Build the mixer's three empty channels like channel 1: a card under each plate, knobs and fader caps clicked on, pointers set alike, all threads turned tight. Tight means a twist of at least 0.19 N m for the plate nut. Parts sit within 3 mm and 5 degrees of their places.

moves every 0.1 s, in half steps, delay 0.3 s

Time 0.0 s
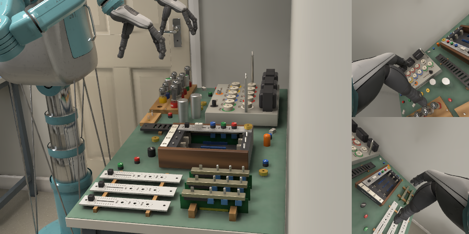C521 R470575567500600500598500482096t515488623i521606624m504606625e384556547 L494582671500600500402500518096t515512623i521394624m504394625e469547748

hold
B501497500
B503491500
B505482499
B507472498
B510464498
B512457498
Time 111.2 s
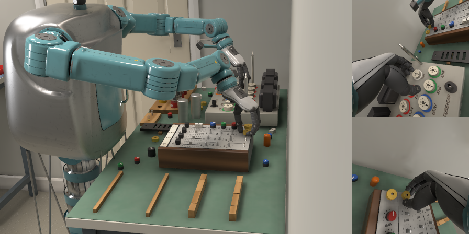C521 R544642580500600500568500427021t514528624i524566626m507562624e484587540 L544630660500600500433500574044t515483624i524424626m507423625e475583725

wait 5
R501500502
hold
hold
hold
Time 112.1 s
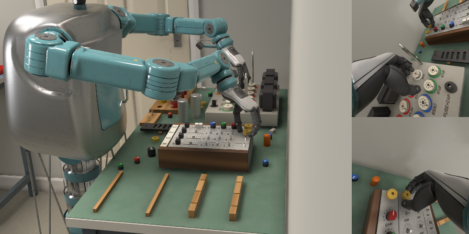C521 R544643580500600500568500427030t515524624i524569626m506569625e484587540 L544630660500600500433500574044t515483624i524424626m507423625e475583725

R500480496 L484500513499510503500t500497500i500503500m500503500
R497462488500496500500 L467498529496520506500t500496500m500502500
R483462459500488500500 L448496548493532509500t500489499i499506499m500505499
R465474428500480500500 L434496560491542515500t500499500i500502500m500501500
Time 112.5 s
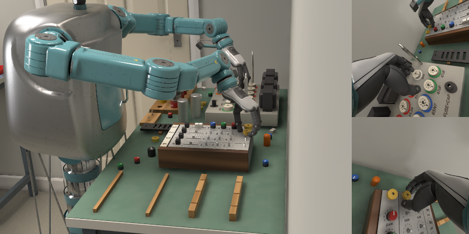C521 R544642581500600500568500427030t515524624i524569626m506569625e484587540 L544630660500600500434500575044t515483624i524424626m507423625e475583725

R454484406500476500500e471490373 L426494566492546516500t500501500i500499500m500501500
R452490401500474500500e458486372 L422494567492550518500i501498500
R450492402501474502500e447486377 L423504569492550518500i500499500
R450492402501476502500e434488384 L429522562495548519500
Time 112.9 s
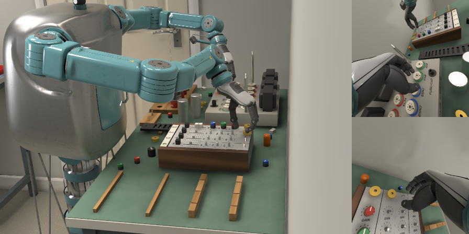C521 R539635570500600500576500435030t515524624i524569626m506569625e482584527 L532630671491600496454500589034t515477624i523429625m507427625e467577730

R451494399501476502500e424486391 L449556543498538516500
R452494401500474500500e415484399 L471584525500526511500
R452496401498474501500e405484407 L486590512
R453494403499476503500e400482421 L493576505501504502500
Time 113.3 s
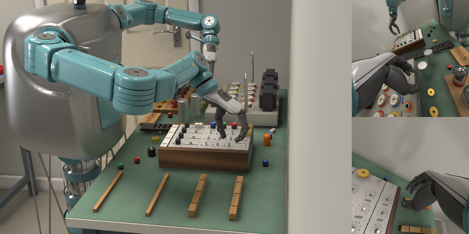C521 R528633549501600500587500450030t515524624i524569626m506569625e471581501 L516632684478597497487500599037t515479624i524427625m507427625e462571733

R454494411501478502500e399484434 L496556502
R461494421500482500500e407482448 L498540501
R470496439500486500500 L500522500
R479496455500488500500
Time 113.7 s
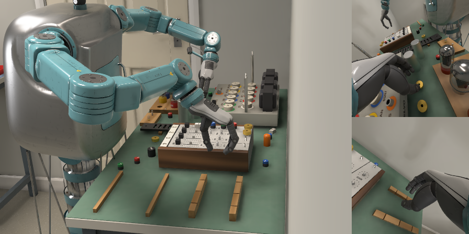C521 R518632528500600500594500467030t515524624i524569626m506569625e451578481 L513649687474597499496500600037t515479624i524427625m507427625e465578731

R487498475
hold
hold
hold
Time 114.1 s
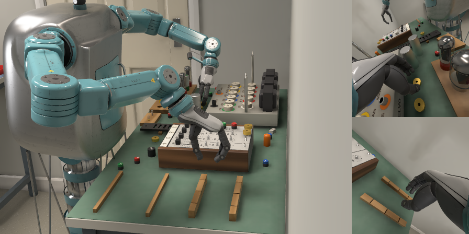C521 R512631516501600500597499477030t515524624i524569626m506569625e434575472 L513653687474597499496500600037t515479624i524427625m507427625e466581730

hold
L498514501
L498528501
L498532501
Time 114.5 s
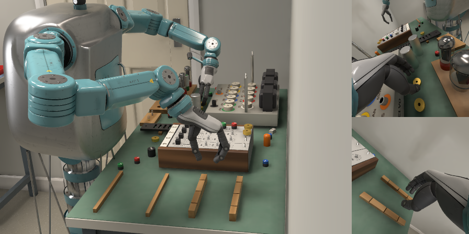C521 R511631516500600500597500477030t515524624i524569626m506569625e433575472 L513653687474597499496500600037t515479624i524427625m507427625e466581730

L500526500
L500516500
hold
hold
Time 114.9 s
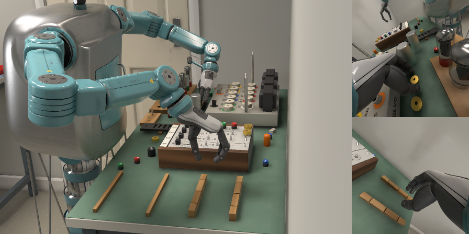C521 R511631516500600500597500477030t515524624i524569626m506569625e433575472 L513658687474597499496500600037t515479624i524427625m507427625e466583730

Lt500495500i500505500m500504500
hold
Li500505500m500504500
Lt500496500i500505500m500504500
L498500501i500505500m500504500
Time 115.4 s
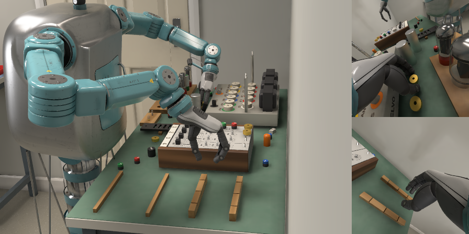C521 R511631516500600500597500477030t515524624i524569626m506569625e433575472 L513660687474597499496500600036t515478624i524428626m507427625e467584729

Lt500496500i500505500m500504501
Lt500496500i500506500m500504501
Lt500501500i500501500m500504500
Lm500505500
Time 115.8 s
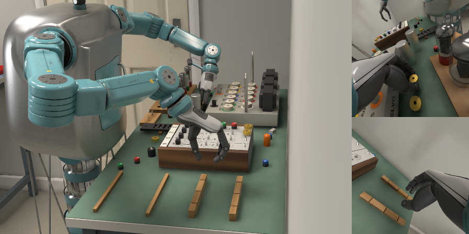C521 R511631516500600500597500477030t515524624i524569626m506569625e433575472 L513660687474597499496500600024t515473624i524435626m507433625e467584729

Lm500505500
Lt500498500i500502500m499500500
Lt500491498i500505499m499501499
Lt501485497i499507498m499504498
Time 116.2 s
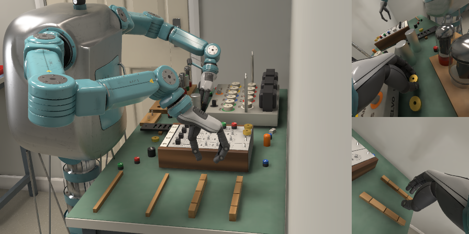C521 R511631516500600500597500477030t515524624i524569626m506569625e433575472 L513660687474597499496500600021t515473625i524437626m507437625e467584729

Lt501483495i499508497m500506497
Li498509497
Li498510497m500507497
Lt502485496
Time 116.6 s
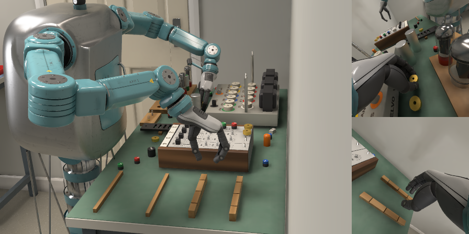C521 R511631516500600500597500477030t515524624i524569626m506569625e433575472 L513660687474597499496500600018t515471624i524438626m506438625e467584729

hold
hold
L500480500
L500456500
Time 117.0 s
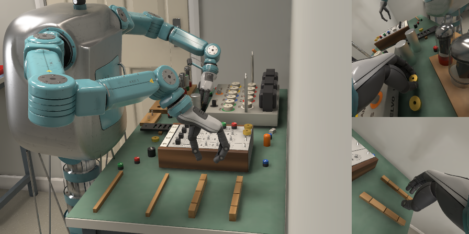C521 R511631516500600500597500477030t515524624i524569626m506569625e433575472 L513660687474597499496500600017t515470624i524439626m506439625e467584729

L502428499
L501408497
L501396493
L504392488
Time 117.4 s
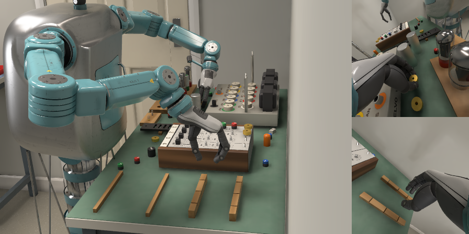C521 R511631516500600500597500477030t515524624i524569626m506569625e433575472 L513655687474597499496500600017t514471624i524439626m506439625e466581730

L506396478
L510408461501496502500
L518448434501484502500
L524488408498472501500
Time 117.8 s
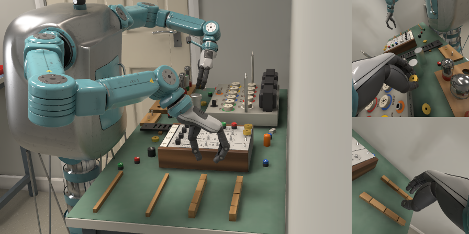C521 R511631516500600500597500477030t515524624i524569626m506569625e433575472 L513634686475597499496500600017t514471624i524439626m506439625e463573732

L528508395498464501500
L528512395500462500500
L528512395499462498500e536530478
L528514395497464499500
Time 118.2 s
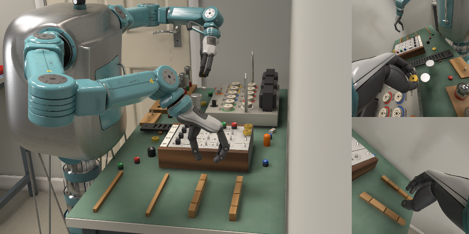C521 R511631516500600500597500477030t515524624i524569626m506569625e433575472 L517622672474597497485499599017t514471624i524439626m506439625e466575731

L528514395497464499500
L527514393499462498500
L527512393499462498500
L527512393499462498500
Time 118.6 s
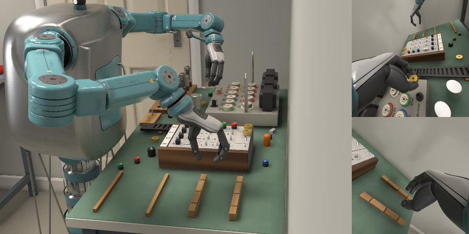C521 R511631516500600500597500477030t515524624i524569626m506569625e433575472 L522624649476597490459499591017t514471624i524439626m506439625e474582726

L527514393499462498500
L527514393499464498500
L528514395500464500500
L528514395500462500500
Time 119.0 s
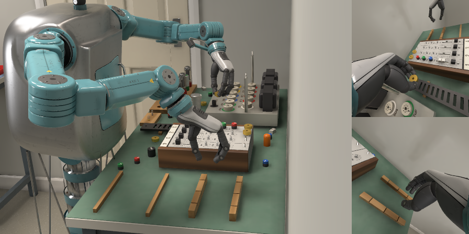C521 R511631516500600500597500477030t515524624i524569626m506569625e433575472 L528627627480597484436499577017t514471624i524439626m506439625e486591715

L527514393499462498500
L527516393499462498500t503484496m500506499
L526516396502464499500e529516384
L526514400502466499500e521508385
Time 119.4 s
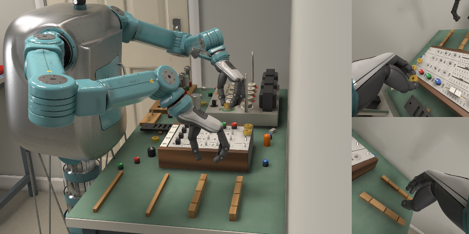C521 R511631516500600500597500477030t515524624i524569626m506569625e433575472 L534629604485597479418499557017t514471624i524439626m506439625e497600695

L522516413501470497500e511506398
L517520428499474498500
L511526454500484500500
L505528476
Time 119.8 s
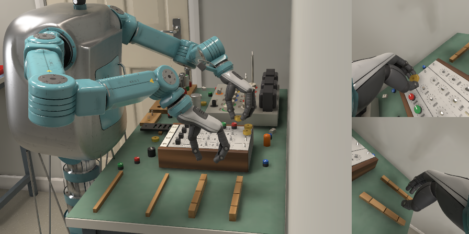C521 R511631516500600500597500477030t515524624i524569626m506569625e433575472 L540632582491597476406499533017t515471624i524439626m507439626e503604671

L501520493
hold
L500502500
hold
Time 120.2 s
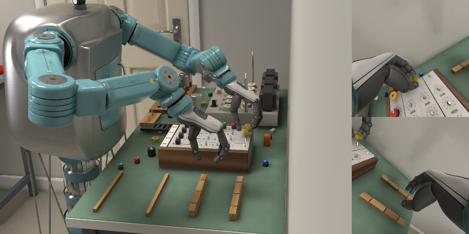C521 R511631516500600500597500477030t515524624i524569626m506569625e433575472 L542637571494597475402499521017t515471624i524439626m507439626e503605658

hold
L501504502
L501508502501500497500
L501510502
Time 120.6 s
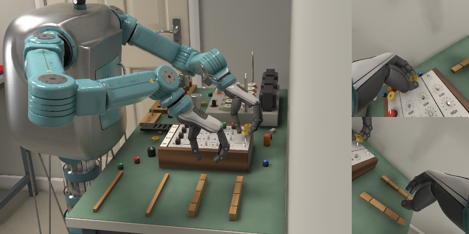C521 R511631516500600500597500477030t515524624i524569626m506569625e433575472 L542638570494597475402500522017t515471624i524439626m507439626e503606658

L500510500
L500510500m499507496
L500510500
L500510500
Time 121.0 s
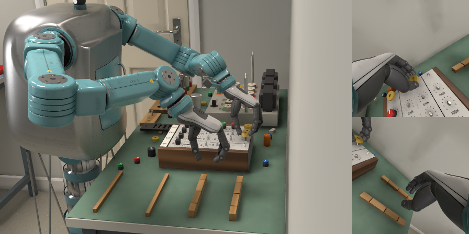C521 R511631516500600500597500477030t515524624i524569626m506569625e433575472 L542639571495597475402501522017t515471624i524439626m507439626e502606658

L500510500
Lt502484495m500505498
hold
hold
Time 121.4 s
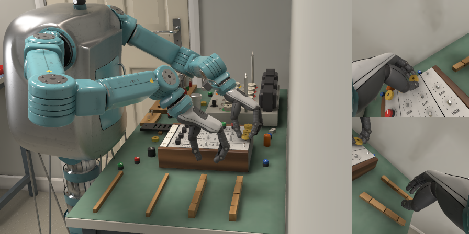C521 R511631516500600500597500477030t515524624i524569626m506569625e433575472 L542641571495597475402501522017t515471625i524439626m506440625e502607658

Lt501492498i499505498m500503499
Lt500500501i500501500m500501500
Lt500501500i500499500m500499500
Lt500501500i500498500m500498500
Lt500502500i500498500m500498500
Lt500503500i500497500m500497500
Lt500504500i500497500m500496500
Lt500502500
Lt500500499i500497500
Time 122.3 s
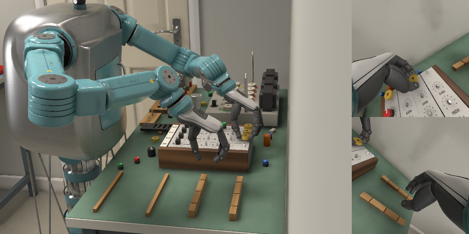C521 R511631516500600500597500477030t515524624i524569626m506569625e433575472 L542642571495597475402501522021t515473625i524436626m506437625e502608658

Lm500499500
L498500496514500498500t500499500i500499500
L499500492543500493500t500499500m500499500
L501498497546500492500
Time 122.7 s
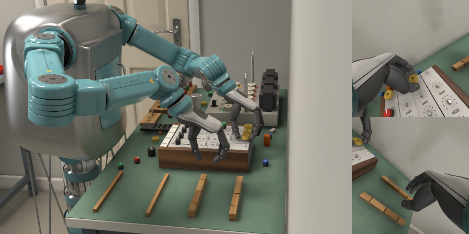C521 R511631516500600500597500477030t515524624i524569626m506569625e433575472 L542642571495597475402501522028t515476625i524433626m506433625e502608658

L505496517526500494500
L499500524
L485500511e503498512
L479500487
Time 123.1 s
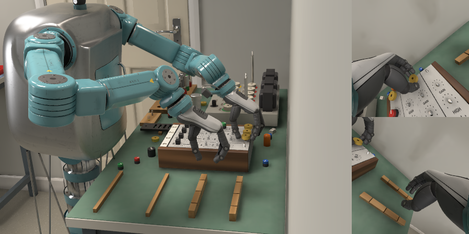C521 R511631516500600500597500477030t515524624i524569626m506569625e433575472 L542642571499600497402500522027t515475624i524432626m506432625e503603649

L482500466
L491502458i499504499
L504500462i499505498
L513500475i500502499
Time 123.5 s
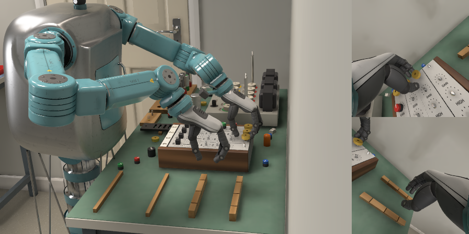C521 R511631516500600500597500477030t515524624i524569626m506569625e433575472 L541642573500600500402501521029t515474624i524429626m506432625e504602651

L525500498m501502500
L526500520i500499501
L519500535
L506500541
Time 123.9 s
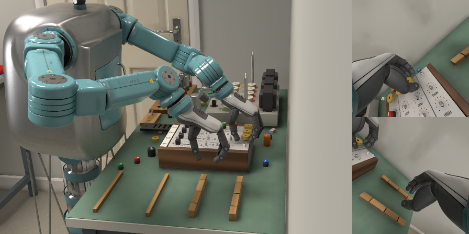C521 R511631516500600500597500477030t515524624i524569626m506569625e433575472 L541642566500600500402500522027t515474624i524433625m506432625e503601643

L498502542t495496500
L487502525t495494499
L474502500t499498500
L474500478
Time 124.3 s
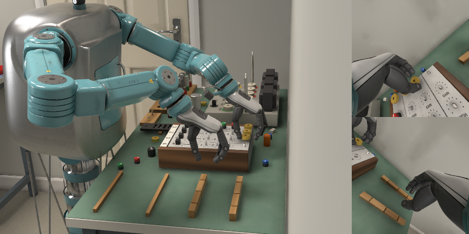C521 R511631516501600500597499477030t515524624i524569626m506569625e433575472 L544642571500600500402500522032t518479625i524432626m507432625e504602648

L481500465
L491500458i500504499
L503500460i500505499
L513500475m500503499e503484475
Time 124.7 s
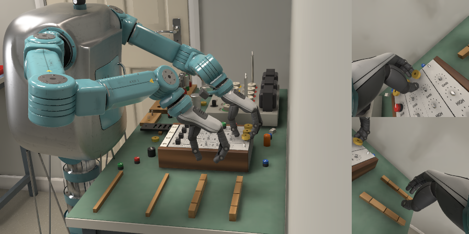C521 R511631516500600500597500477030t515524624i524569626m506569625e433575472 L541642573500600500402500521028t514474624i524429626m507432625e503603651

L525500498
L526500520i500499500
L519500535i500499500
L507500543
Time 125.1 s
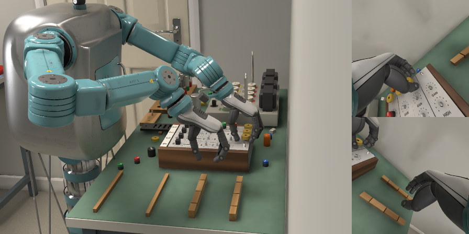C521 R511631516500600500597500477030t515524624i524569626m506569625e433575472 L541642566500600500402500522027t515474625i524433625m507432626e503601643

L498502542t495496499
L487502525t496494498
L474500500t499498499
L474500478t501500500
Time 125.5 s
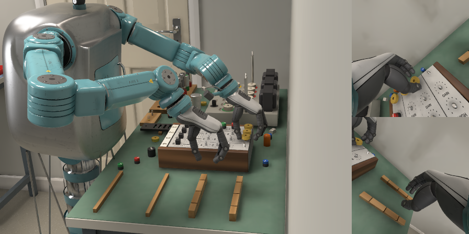C521 R511631515501600500597499477030t515524624i524569626m506569625e433575472 L544642571500600500402500522032t518479625i524432625m507432625e504601649

L481500465
L491502458i500504499
L503500460i500506499
L513500475i500502500
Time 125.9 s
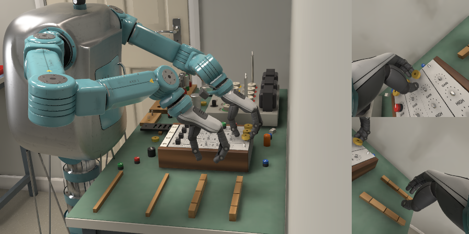C521 R511631516500600500597500477030t515524624i524569626m506569625e433575472 L541642573500600500402500521028t514473624i524428626m507432625e503603651

L526500500
L526500522i500499500
L519500535
L506500541e510500539
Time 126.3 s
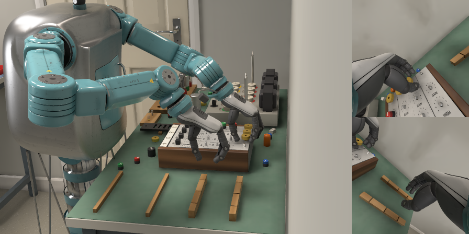C521 R511631516500600500597500477030t515524624i524569626m506569625e433575472 L541642566500600500402500522027t515474624i524433625m507432625e502602643

L498502542t495496499
L493500529t495494499
Lt498498500
L496500502t500499500
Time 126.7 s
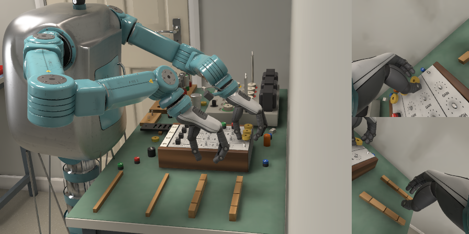C521 R511631515501600500597500477030t515524624i524569626m506569625e433575472 L544642571500600500402500522032t518479625i524432625m507432625e504602649

Lt501501500
hold
hold
L488498492
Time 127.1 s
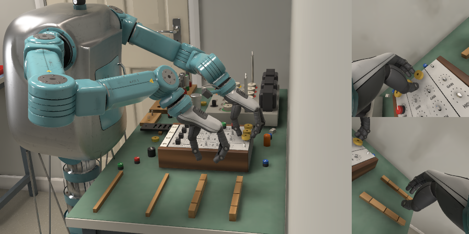C521 R511631516501600500597500477030t515524624i524569626m506569625e433575472 L543642575500600500402500522027t514474624i524432625m507432625e504602652

L475496482
L477498471
L485500459
L498500458i500506499
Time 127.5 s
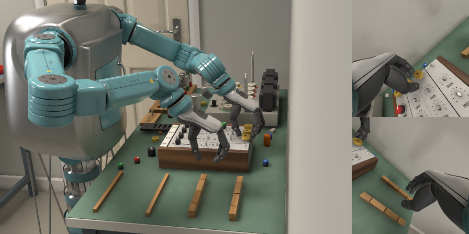C521 R511631516500600500597500477030t515524624i524569626m506569625e433575472 L543642575500600500402500522027t515475624i524432625m507432625e504602652

L508500466
L519500488i500501500m500504499
L528500510m500501500
L523500529
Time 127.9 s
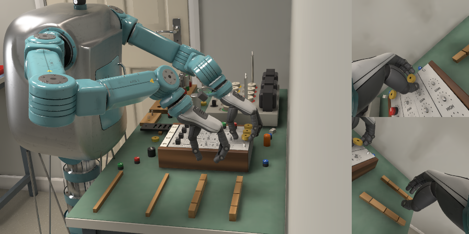C521 R511631516500600500597500477030t515524624i524569626m506569625e433575472 L540642568500600500402500521029t515475624i524432625m506429626e503602645

L512500540
L502500542t496497500
L490500534t496494499
L479502511
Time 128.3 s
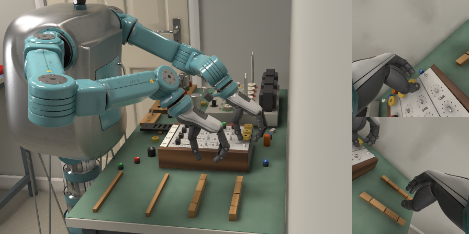C521 R511631516500600500597500477030t515524624i524569626m506569625e433575472 L544642568500600499402500522030t518477625i524433625m507432625e503601645

L474502489t500499500e500498494
L477500471
L484500457
L496502458
